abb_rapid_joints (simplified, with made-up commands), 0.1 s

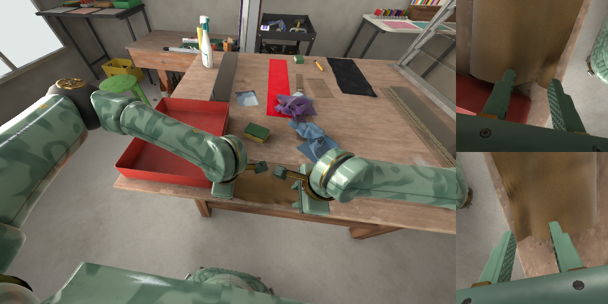R joints 82 47 -88 138 95 -112 36, 385 -162 56, 22 0 -98, 98 0 22, 40. L joints 97 21 -102 125 97 -102 48, 396 43 56, 23 0 -97, -97 1 -23, 39. Torso joints 243. Base. Head 8 52. Camera 182 10 490, 61 9 -79, 14 -99 0
T_ROB_R: MoveAbsJ [81.7,47.1,-88.2,138.1,94.8,-111.8,36.5], v10, fine, tool0;
T_ROB_R: g_MoveTo 39.9;
T_ROB_L: MoveAbsJ [97.1,20.7,-102.4,124.7,96.6,-102.2,48.4], v10, fine, tool0;
T_ROB_L: g_MoveTo 39.3;
Set_torso [243.4];
Set_base [0.0,0.0,0.0];
Set_head [8.0,51.9];

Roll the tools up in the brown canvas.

T_ROB_R: MoveAbsJ [84.2,46.9,-87.2,136.4,99.6,-111.9,35.1], v100, fine, tool0;
T_ROB_R: g_MoveTo 45.9;
T_ROB_L: MoveAbsJ [98.5,21.2,-100.8,123.4,100.2,-101.6,45.7], v80, fine, tool0;
T_ROB_L: g_MoveTo 45.3;
Set_base [0.1,0.1,0.0];
